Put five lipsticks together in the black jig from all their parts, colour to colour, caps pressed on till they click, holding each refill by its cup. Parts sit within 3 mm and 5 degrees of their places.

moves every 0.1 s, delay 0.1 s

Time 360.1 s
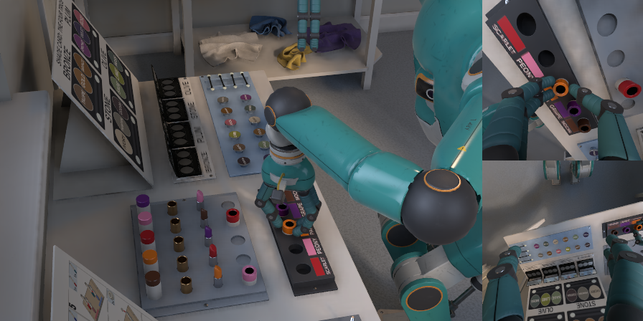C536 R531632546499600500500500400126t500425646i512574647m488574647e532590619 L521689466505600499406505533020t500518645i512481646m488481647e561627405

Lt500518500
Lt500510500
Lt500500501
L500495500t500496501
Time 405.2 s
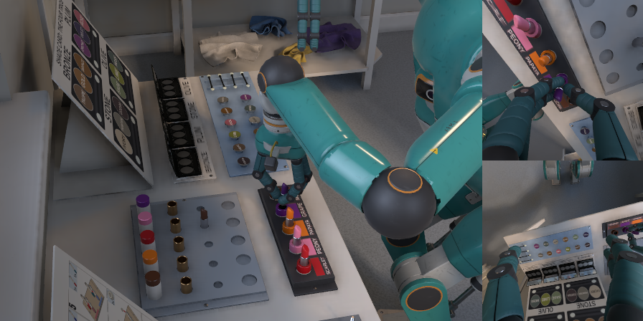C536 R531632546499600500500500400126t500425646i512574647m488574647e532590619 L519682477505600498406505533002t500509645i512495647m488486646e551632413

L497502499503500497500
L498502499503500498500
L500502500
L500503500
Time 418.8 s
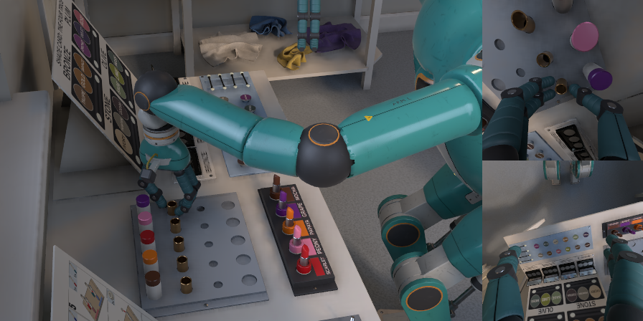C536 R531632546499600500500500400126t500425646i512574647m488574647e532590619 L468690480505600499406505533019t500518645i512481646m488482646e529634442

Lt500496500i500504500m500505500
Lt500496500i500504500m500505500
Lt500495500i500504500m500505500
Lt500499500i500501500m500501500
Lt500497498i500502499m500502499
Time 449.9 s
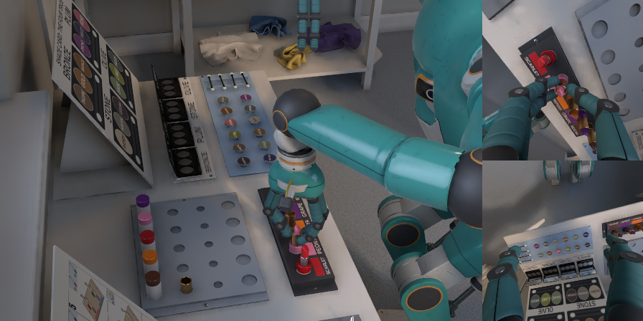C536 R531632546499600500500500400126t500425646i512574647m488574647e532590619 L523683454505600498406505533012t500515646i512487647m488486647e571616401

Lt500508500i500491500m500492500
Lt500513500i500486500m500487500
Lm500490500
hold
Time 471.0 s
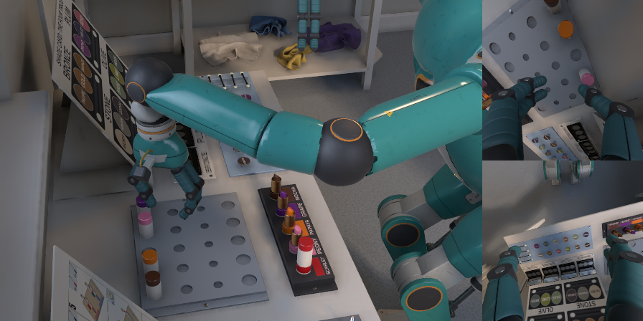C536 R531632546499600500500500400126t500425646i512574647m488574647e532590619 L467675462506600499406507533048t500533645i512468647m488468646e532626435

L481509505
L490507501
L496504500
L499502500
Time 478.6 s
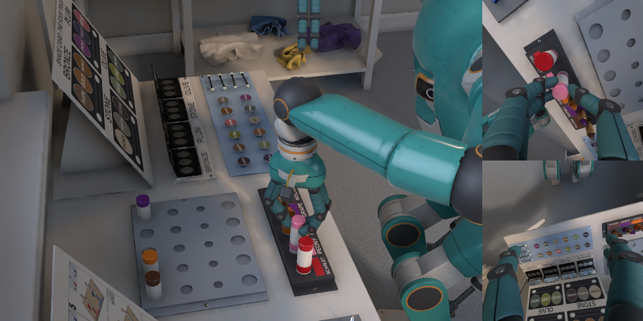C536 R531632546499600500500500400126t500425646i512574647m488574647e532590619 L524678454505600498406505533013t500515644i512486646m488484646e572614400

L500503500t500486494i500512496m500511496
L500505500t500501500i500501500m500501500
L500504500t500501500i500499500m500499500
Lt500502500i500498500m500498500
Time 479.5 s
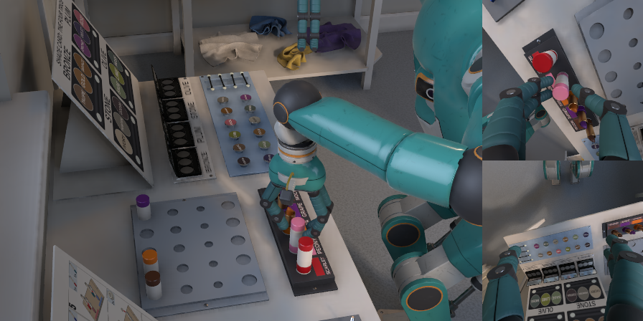C536 R531632546499600500500500400126t500425646i512574647m488574647e532590619 L524680454505600498406506533034t500525645i512475647m488474646e572615400

L500489500i500498500
L499483500
L497479499
L484484496
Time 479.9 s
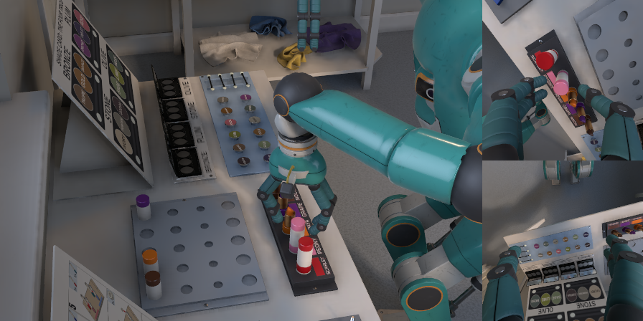C536 R531632546499600500500500400126t500425646i512574647m488574647e532590619 L524677454505600498406505533048t500533645i512468647m488468646e572613401

L470492494
L460499492
L455501490
L453502490
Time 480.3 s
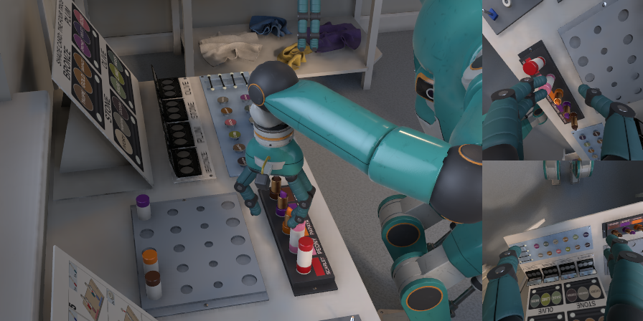C536 R531632546499600500500500400126t500425646i512574647m488574647e532590619 L512671452506600499406506533048t500533645i512468647m488468646e565617403

L453503490
L452505490e471508520
L452506490
L452506490
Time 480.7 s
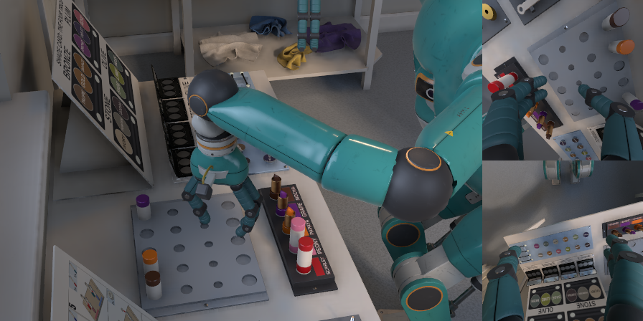C536 R531632546499600500500500400126t500425646i512574647m488574647e532590619 L491672447506600499406506533048t500533645i512468647m488468646e552622412

L454507489
L458508490
L464508492
L474509494
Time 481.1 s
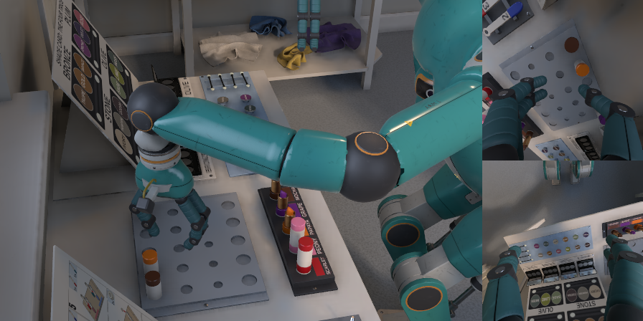C536 R531632546499600500500500400126t500425646i512574647m488574647e532590619 L473675444506600499406506533048t500533645i512468647m488468646e539625425

L484509496
L492506498
L497504499
hold
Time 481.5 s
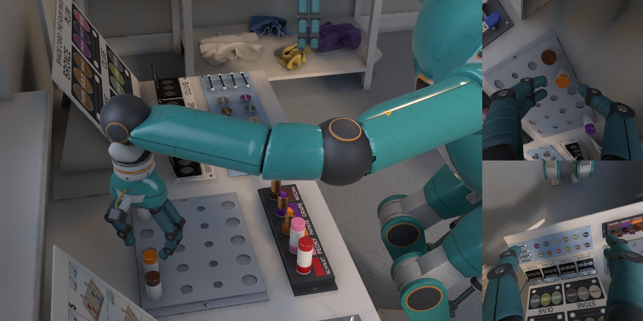C536 R531632546499600500500500400126t500425646i512574647m488574647e532590619 L463679442506600499406506533048t500533645i512468647m488468646e533626433

hold
L500501500
hold
hold
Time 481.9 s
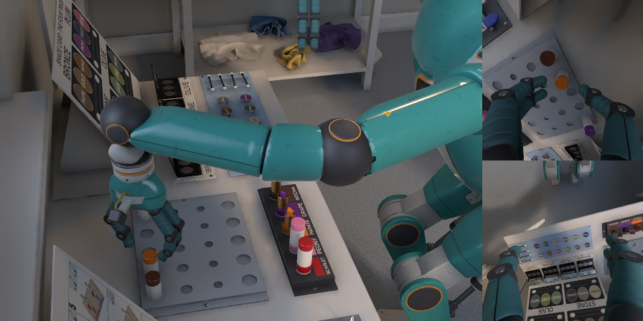C536 R531632546499600500500500400126t500425646i512574647m488574647e532590619 L463679442505600498406506533048t500533645i512468647m488468646e533626433

hold
L500508500t500496500i500505500m500504500
L501515500
L501516500t500496500i500505500m500504500
L500512500t500496500i500505500m500504500
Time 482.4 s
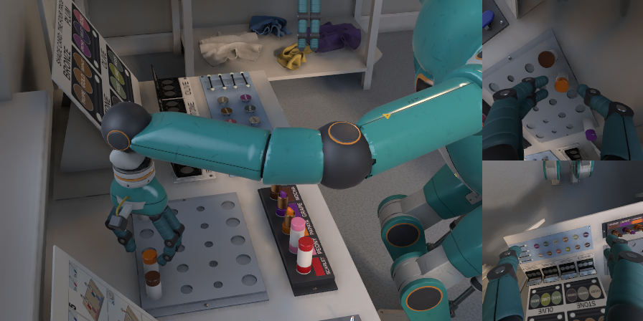C536 R531632546499600500500500400126t500425646i512574647m488574647e532590619 L463682442505600498406505533044t500531645i512470647m488470646e534628432

L500507500t500496500i500505500m500504500
L500503500t500496500i500505500m500504500
Lt500496500i500505500m500504500
Lt500496500i500505500m500504500
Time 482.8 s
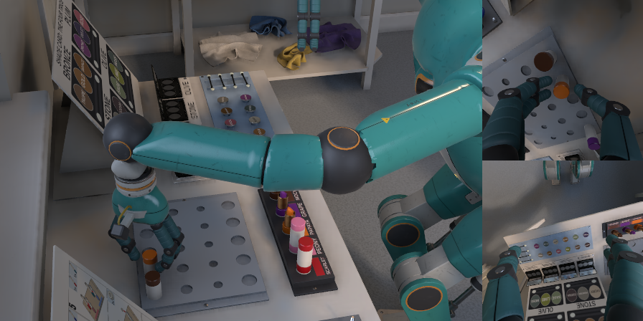C536 R531632546499600500500500400126t500425646i512574647m488574647e532590619 L463686442505600498406505533033t500526645i512477647m488475646e534629432

Lt500496501i500505500m500504501
Lt500496501i500505500m500504501
Lt500496500i500505500m500505500
Lt500494500i500505500m500506500
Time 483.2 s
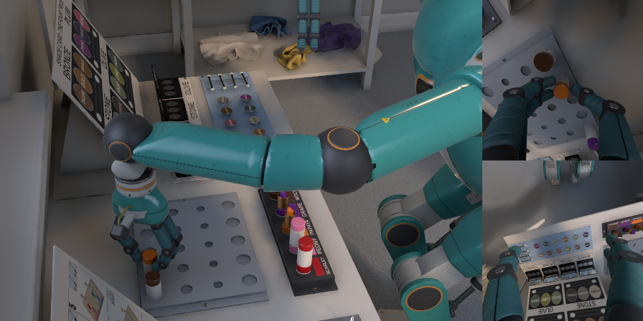C536 R531632546499600500500500400126t500425646i512574647m488574647e532590619 L463686442505600498406505533023t500521646i512483647m488480647e534629432

Lt500494500i500505500m500506500
Lt500500499i500500499m500506500
Lt500497499i500503499m500502499
L500497500t500493497i500506498m500504498
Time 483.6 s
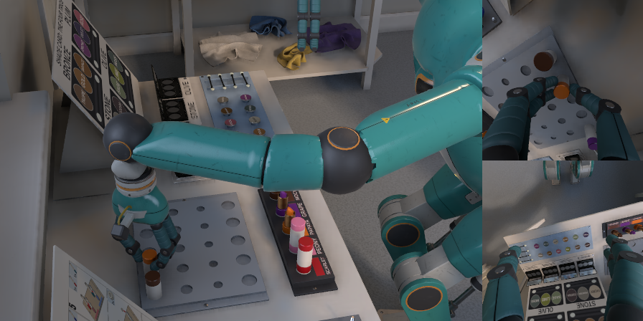C536 R531632546499600500500500400126t500425646i512574647m488574647e532590619 L463686442505600498406505533017t500518646i512485647m488484647e534629432

L501493501t500491497
L510488505t500493497i500504498
L521486509t500494498
L532484513i500505498
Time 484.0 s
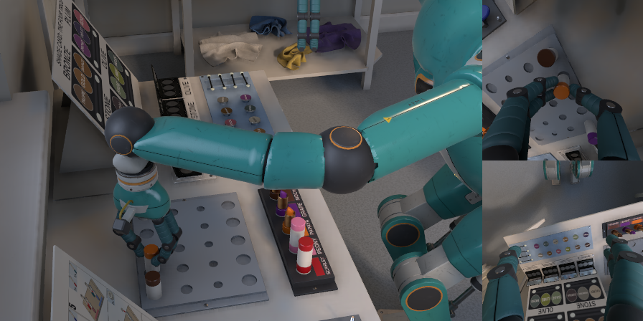C536 R531632546499600500500500400126t500425646i512574647m488574647e532590619 L465683443505600498406505533016t500518645i512486647m488484647e535628430

L541483517t500494498i500506498m500505498
L545483519t500493497
L547484520t500492497m500506497
L547486520i500506498m500506498
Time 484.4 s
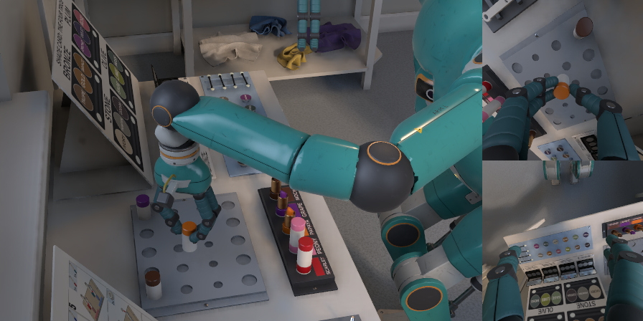C536 R531632546499600500500500400126t500425646i512574647m488574647e532590619 L479677448504600498406505533016t500518645i512486646m488484647e545625417

L546486520
L547487520
L546488520
L543491519
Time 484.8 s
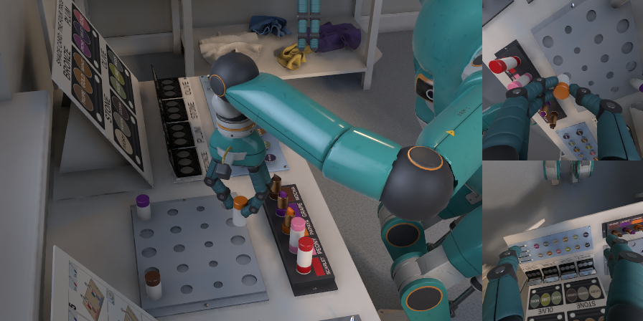C536 R531632546499600500500500400126t500425646i512574647m488574647e532590619 L500670457504600498406505533015t500517645i512486646m488484647e555621409

L538494517
L528498513
L518502508
L509503504
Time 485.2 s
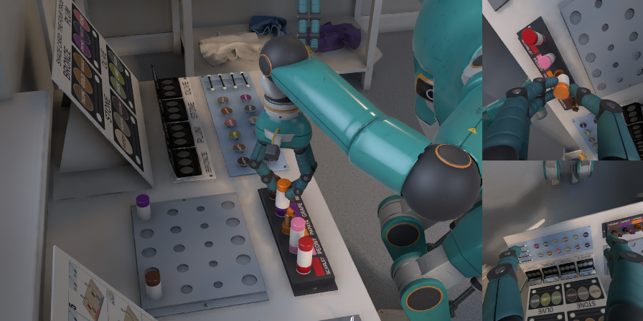C536 R531632546499600500500500400126t500425646i512574647m488574647e532590619 L518667464504600498406505533015t500517645i512486646m488484647e560618406

L502503502
hold
L499501500
hold
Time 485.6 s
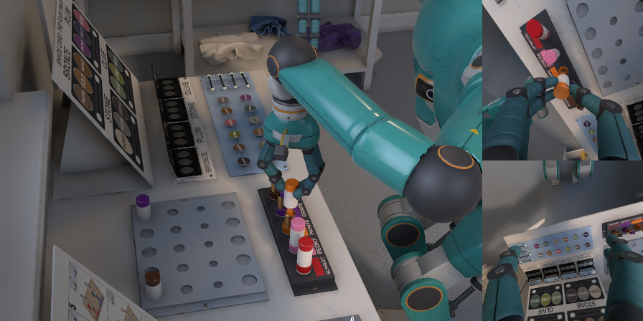C536 R531632546499600500500500400126t500425646i512574647m488574647e532590619 L521668466505600498406505533015t500517645i512486646m488484647e561618406

hold
hold
L501503500
L501507499
L501509499e502499499
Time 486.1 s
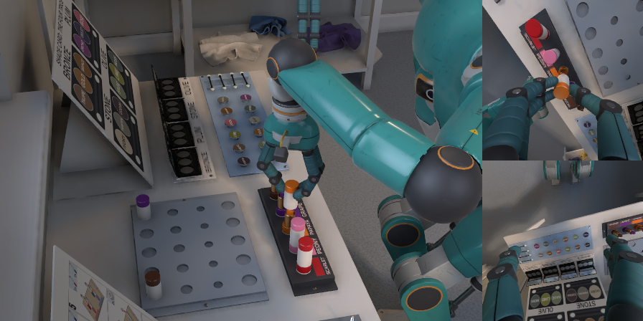C536 R531632546499600500500500400126t500425646i512574647m488574647e532590619 L521669466505600498406505533015t500517645i512486646m488484647e561618406

L501509500
L500508500
L500507500
L500508500
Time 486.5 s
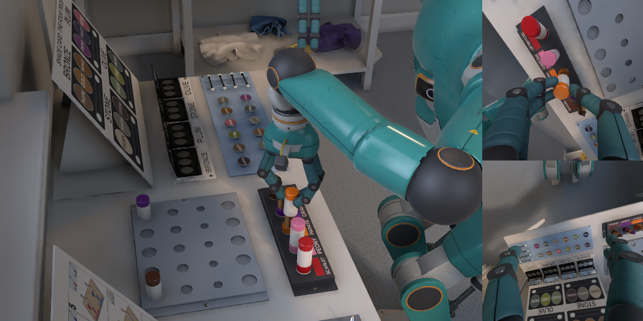C536 R531632546499600500500500400126t500425646i512574647m488574647e532590619 L522673465505600498406506533015t500517645i512486646m488484647e561619405

L500511500
L500512500
L500511500
hold
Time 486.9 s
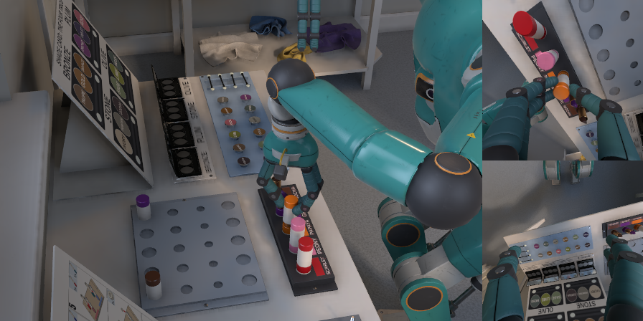C536 R531632546499600500500500400126t500425646i512574647m488574647e532590619 L522678465505600498406506533015t500517645i512486646m488484647e561620405

L500502501
hold
L500500500
Lt500490497i500508498m500508497
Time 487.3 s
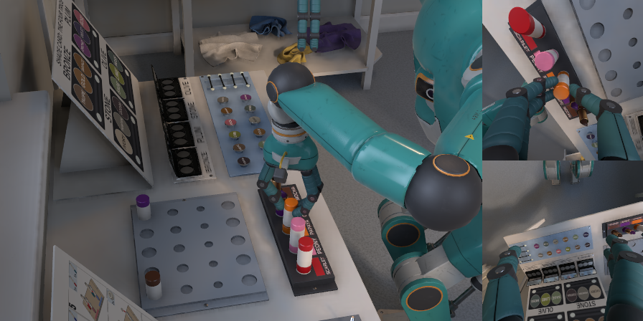C536 R531632546499600500500500400126t500425646i512574647m488574647e532590619 L522679466505600498406506533015t500517645i512486646m488484647e561621405

L500501500t500481492i500515494m500515494
L500503500t500472486i500523490m500523490
L500505500t500473485m500523489
L500507500t500473485
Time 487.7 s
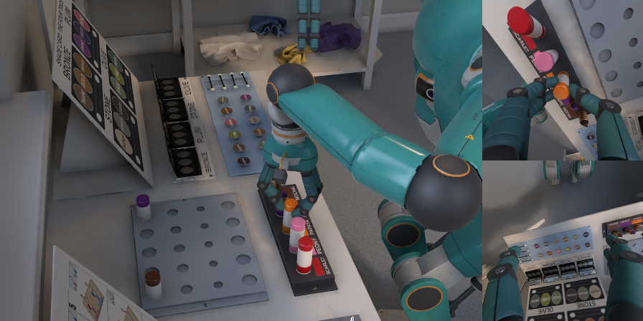C536 R531632546499600500500500400126t500425646i512574647m488574647e532590619 L522679466505600498406505533013t500516645i512487646m488485646e561621405

L500509500i500522490
L501510500t500474486
hold
L501507499
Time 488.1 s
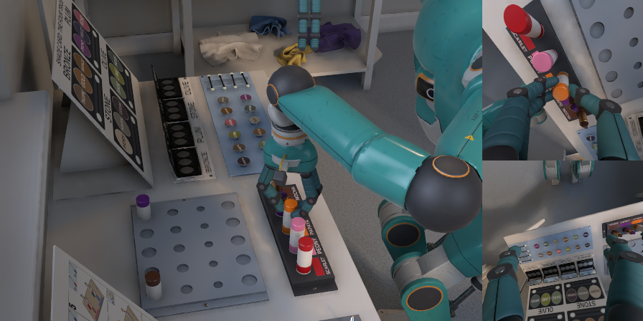C536 R531632546499600500500500400126t500425646i512574647m488574647e532590619 L521680466504600498406505533012t500515644i512487646m488485646e561622405

L501503499
L501498499
L501496500
L500495500
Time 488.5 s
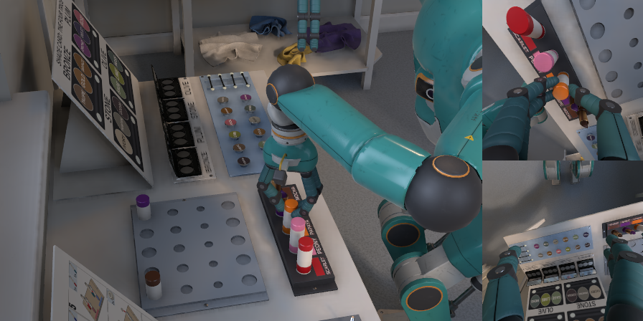C536 R531632546499600500500500400126t500425646i512574647m488574647e532590619 L522679465505600498406506533012t500515644i512487646m488485646e561622405

hold
L500499500
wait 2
L500503500t500486494i500512495m500511496
L500505500t500501500i500501500m500501500
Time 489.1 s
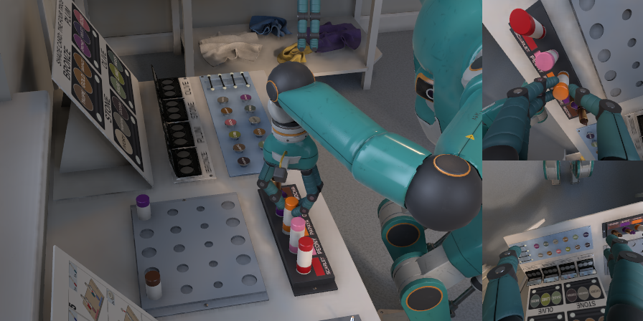C536 R531632546499600500500500400126t500425646i512574647m488574647e532590619 L522678465505600498406505533012t500515644i512487646m488485646e561621405

L500504500t500501500i500499500m500499500
Lt500502500i500497500m500498500
Lt500502500i500496500m500496500
Lt500508500i500489500m500492500
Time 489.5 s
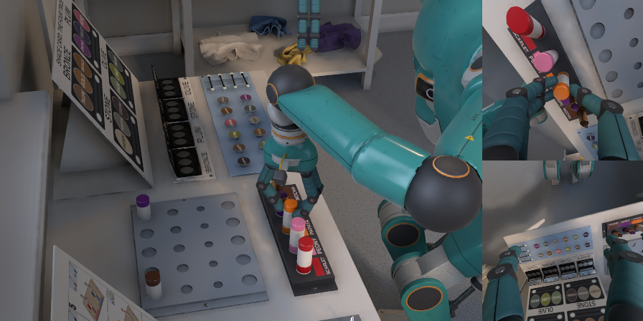C536 R531632546499600500500500400126t500425646i512574647m488574647e532590619 L522680465505600498406505533017t500518645i512485647m488483646e561622405

Lt500516500i500482499m500484500
L500499500t500512500i500486500m500488500
L500495500i500493500
L500490500
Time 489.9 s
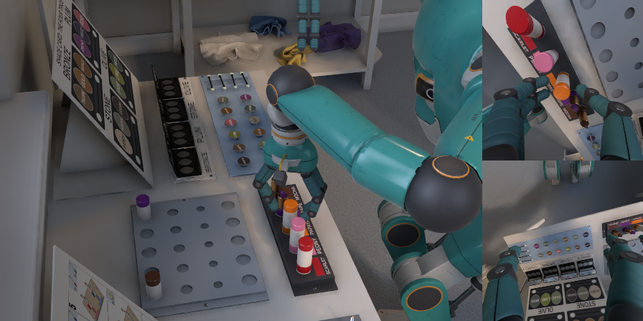C536 R531632546499600500500500400126t500425646i512574647m488574647e532590619 L522680466505600498406506533044t500531645i512470646m488470646e561622405

L499483500
L495479501
L481484503
L467493505
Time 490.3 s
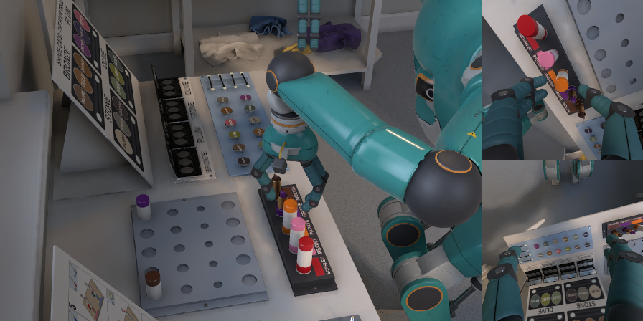C536 R531632546499600500500500400126t500425646i512574647m488574647e532590619 L521674466505600498406505533048t500533645i512468647m488468646e561620406

L456499507
L451500508e469508524
L450502508
L449503508
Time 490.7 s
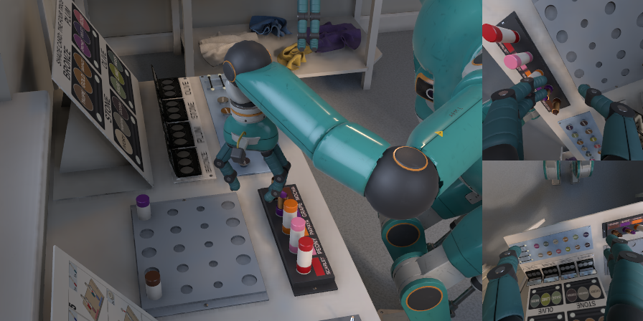C536 R531632546499600500500500400126t500425646i512574647m488574647e532590619 L503671469506600499406506533048t500533645i512468647m488468646e549624414

L449505508
L449505508
L449506508
L450507507
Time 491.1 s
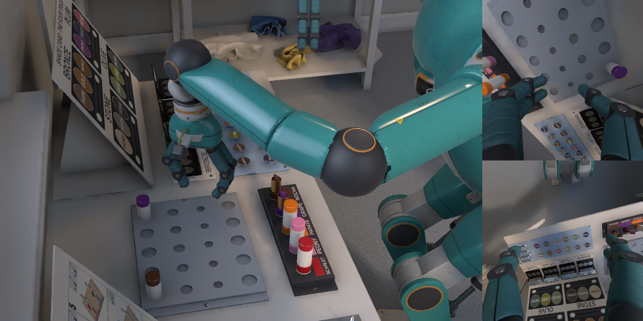C536 R531632546499600500500500400126t500425646i512574647m488574647e532590619 L480673473506600498406506533048t500533645i512468647m488468646e536626429

L454508506
L460508506
L471509504
L481509502
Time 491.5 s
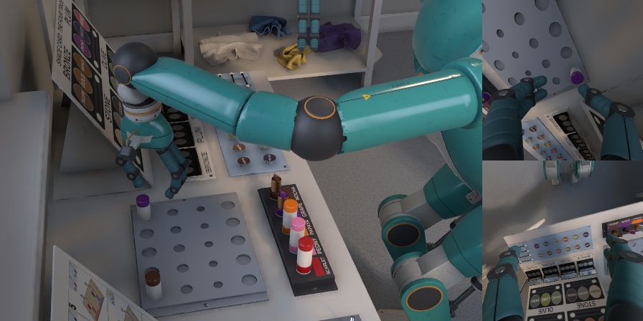C536 R531632546499600500500500400126t500425646i512574647m488574647e532590619 L463676476506600499406507533048t500533645i512468647m488468646e526625449

L490507500
L497504500
hold
hold
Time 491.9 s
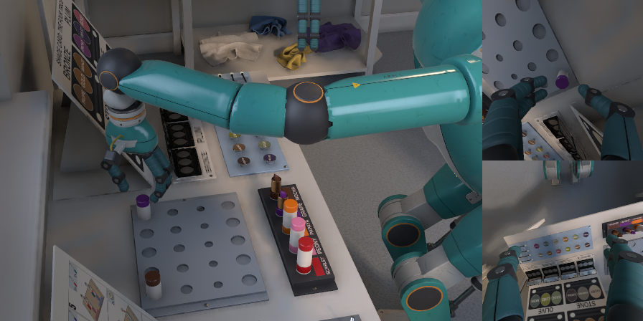C536 R531632546499600500500500400126t500425646i512574647m488574647e532590619 L456679477506600498406506533048t500533645i512468647m488468646e524625456

hold
hold
hold
L500508500t500496500i500505500m500505500
L499515500
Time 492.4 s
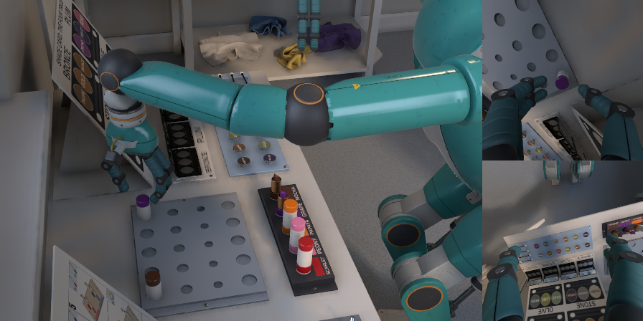C536 R531632546499600500500500400126t500425646i512574647m488574647e532590619 L456680477505600498406505533048t500533645i512468647m488468646e524626456

L500516500t500496500i500505500
L500512500t500496500i500505500m500505500
L500508500t500496500i500505500m500505500
Lt500496500i500505500
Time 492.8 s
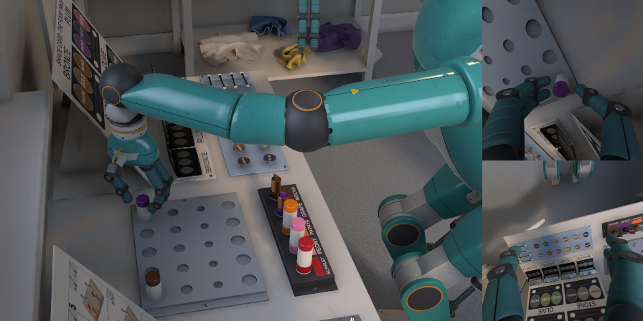C536 R531632546499600500500500400126t500425646i512574647m488574647e532590619 L456685477505600498406505533038t500528645i512474647m488474646e524629456

L500501500t500496500i500505500m500504500
Lt500496500i500505500m500504500
Lt500496500i500505500m500504500
Lt500496500i500505500m500504500
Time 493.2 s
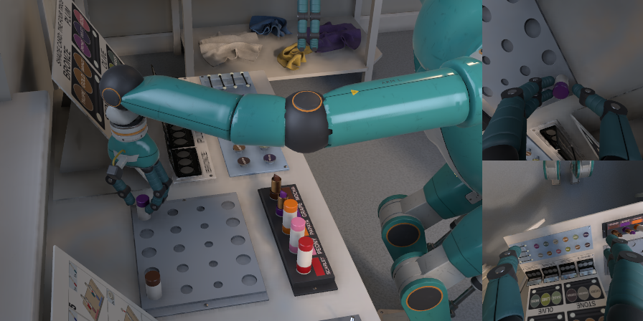C536 R531632546499600500500500400126t500425646i512574647m488574647e532590619 L456686477505600498406505533027t500523645i512480647m488479646e524629456

Lt500496500i500505500m500504500
Lt500496500i500505500m500504500
Lt500496500i500505500m500504500
Lt500501500i500500499m500502500
L500499500t500498499i500503498m500502499
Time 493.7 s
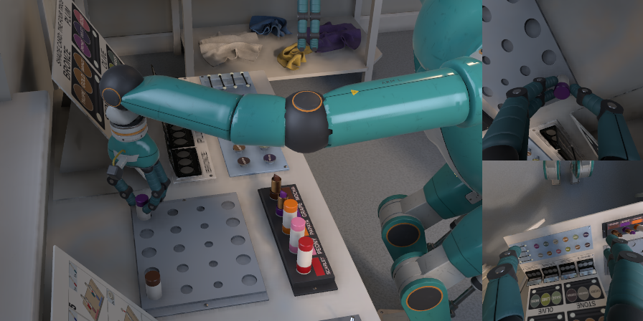C536 R531632546499600500500500400126t500425646i512574647m488574647e532590619 L456686477505600498406505533017t500519645i512485647m488484647e524629456

L500496500t500494498i500505498m500504499
L502492500t500492497i500506498m500504498
L511489501
L522486501m500505498
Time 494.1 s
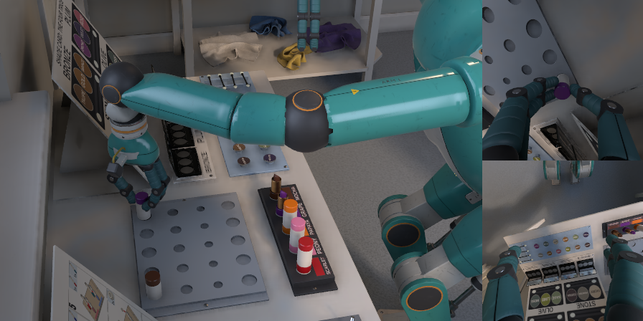C536 R531632546499600500500500400126t500425646i512574647m488574647e532590619 L456685477505600498406505533016t500518645i512486646m488484646e524628455

L535484500
L545484500
L550484501
L551484502
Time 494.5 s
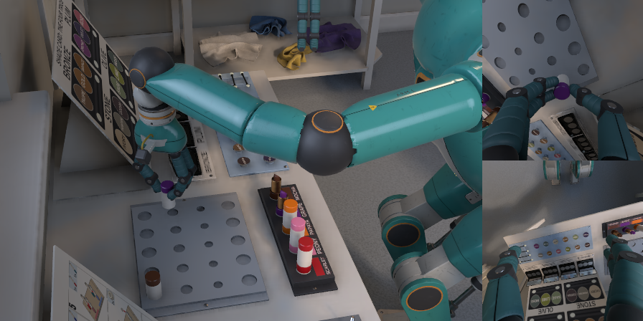C536 R531632546499600500500500400126t500425646i512574647m488574647e532590619 L470678477504600498406505533016t500518645i512486646m488484646e530628439

L551485502
L551487502
L551488501
L551488501
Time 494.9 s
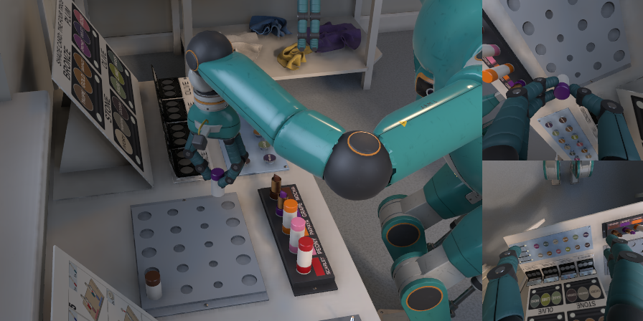C536 R531632546499600500500500400126t500425646i512574647m488574647e532590619 L490672477504600498406504533016t500518645i512486646m488484646e540626424

L547491501
L541494501
L531498501
L520502501
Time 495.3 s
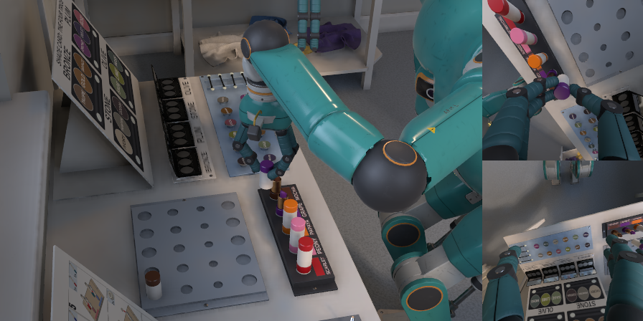C536 R531632546499600500500500400126t500425646i512574647m488574647e532590619 L513667477504600498406505533016t500518645i512486646m488484646e548623415

L510504501
L503503501
L500502500
L499501500
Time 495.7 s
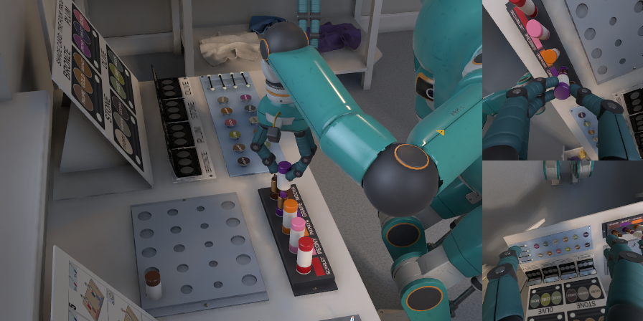C536 R531632546499600500500500400126t500425646i512574647m488574647e532590619 L519668478505600498406505533016t500518645i512486646m488484646e550623413

hold
hold
hold
L500503500
L500507499
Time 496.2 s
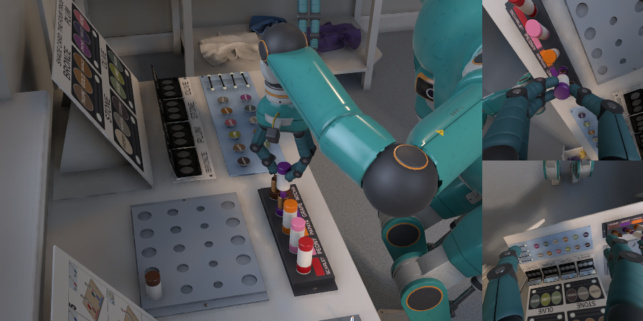C536 R531632546499600500500500400126t500425646i512574647m488574647e532590619 L519668478505600498406505533016t500518645i512486646m488484646e550623413

L500510499
L500509500
L500507500
L500506500
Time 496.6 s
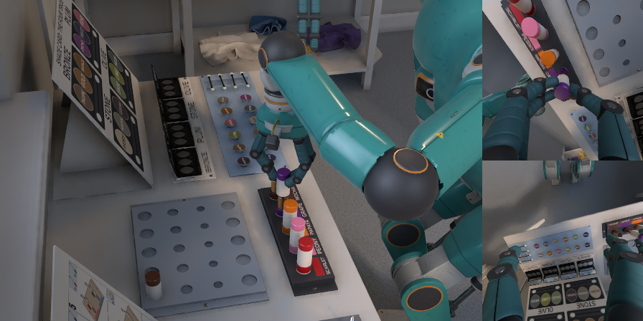C536 R531632546499600500500500400126t500425646i512574647m488574647e532590619 L519672477505600498406506533016t500518645i512486646m488484646e550625413

L500509500
L501512500e502501498
L501512500
L500510500
